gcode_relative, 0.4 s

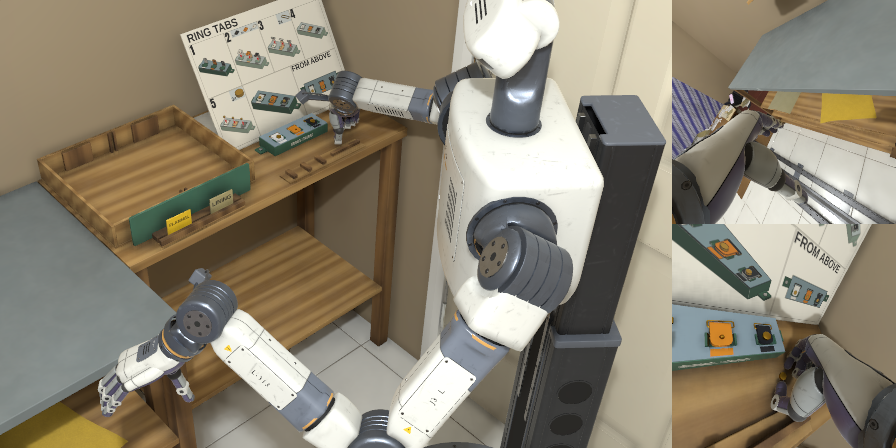R 260 -769 776, 0 0 -100, -2 -100 0, 11, tips 17 28 107, 18 65 108, 6 44 74, -10 40 66, -21 39 60. L 602 167 911, 0 0 -100, -100 0 0, 96, tips 15 12 123, 21 -106 124, 4 -106 125, -13 -107 122, -28 -104 102. Camera 375 1083 1978, -5 -78 -62, -100 5 2

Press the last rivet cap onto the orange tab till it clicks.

T1 G91 G1 X0.0 Y0.0 Z0.0 A0.0 B0.0 C0.0 S2.5
T1 M100 (thumb) 0.0 4.9 0.0
T1 M100 (index) 0.8 -8.5 0.3
